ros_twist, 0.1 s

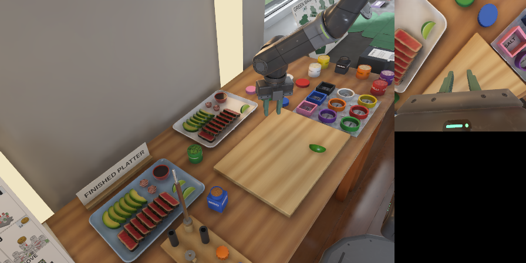R 580 -67 72, 1 0 -100, -74 -67 0, 32. Base. Camera 245 641 693, 53 -52 -67, -77 -63 -12

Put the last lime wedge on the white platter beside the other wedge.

twist: {linear: {x: -0.242, y: 0.060, z: 0.001}, angular: {x: 0.01, y: -0.02, z: 1.56}}
gripper: {position: 0.032}
cmd_vel: {linear: {x: 0.000, y: 0.000}, angular: {z: 0.00}}
